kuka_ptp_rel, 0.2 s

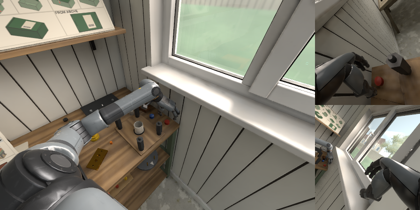R joints -33 63 77 118 132 -76 -28, 363 -441 445, 43 37 -82, 64 52 57, 44, tips 16 16 123, 26 76 124, 6 77 125, -13 40 66. L joints 24 50 -20 99 76 -69 -52, 596 245 76, 19 6 -98, -27 96 0, 65, tips 17 -6 124, 27 -87 125, 6 -87 125, -13 -40 67. Torso joints 706. Base. Head 30 42. Camera 123 41 618, 64 37 -67, 50 -87 0

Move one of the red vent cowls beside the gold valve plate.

R: PTP_REL {A1 0.02, A2 0.00, A3 -0.04, A4 -0.09, A5 0.01, A6 -0.03, A7 -0.06}
R: GRIP(44.1)
L: PTP_REL {A1 0.09, A2 -0.31, A3 -0.25, A4 -0.28, A5 -0.26, A6 0.51, A7 -0.50}
L: GRIP(64.4)
